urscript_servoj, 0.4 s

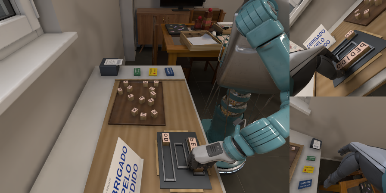R joints 131 0 -84 81 -96 95 -99, 477 74 448, 0 0 -100, 100 0 0, 96, tips 15 -12 123, 21 106 124, 4 106 125. L joints -41 9 77 107 71 -65 -34, 66 613 43, 1 -1 -100, -85 -52 0, 14, tips 15 -27 124, 15 -68 125, 7 -45 63. Torso joints 280. Base. Camera 83 921 555, 42 -65 -64, -84 -54 -1
servoj([2.2812, -0.0028, -1.4700, 1.4111, -1.6694, 1.6543, -1.7324]) # right
rq_move(0) # right
set_thumb([0.015, -0.012, 0.123]) # right
set_index([0.021, 0.106, 0.124]) # right
set_middle([0.004, 0.106, 0.125]) # right
servoj([-0.7178, 0.1647, 1.3387, 1.8592, 1.2329, -1.1310, -0.5852]) # left
rq_move(218) # left
set_thumb([0.015, -0.027, 0.124]) # left
set_index([0.015, -0.068, 0.125]) # left
set_middle([0.007, -0.045, 0.063]) # left
set_torso([0.280])
set_base([0.000, 0.000, 0.0000])

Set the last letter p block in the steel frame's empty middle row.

servoj([-0.7341, 0.1756, 1.3525, 1.8999, 1.2266, -1.1558, -0.5264]) # left
rq_move(190) # left
set_thumb([0.015, -0.020, 0.124]) # left
set_index([0.015, -0.075, 0.125]) # left
set_middle([0.007, -0.043, 0.071]) # left
